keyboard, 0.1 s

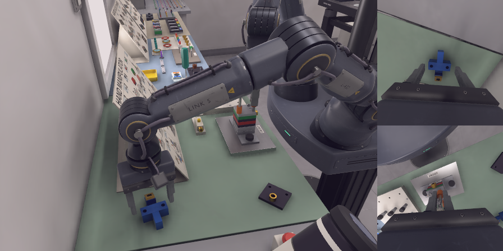R 178 406 722, 0 100 0, -14 0 -99, 14. L -104 494 423, 0 100 0, -93 0 -36, 76. Base. Camera 1323, -2 56 83, 100 4 0

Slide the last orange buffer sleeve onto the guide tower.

R> f5 x14
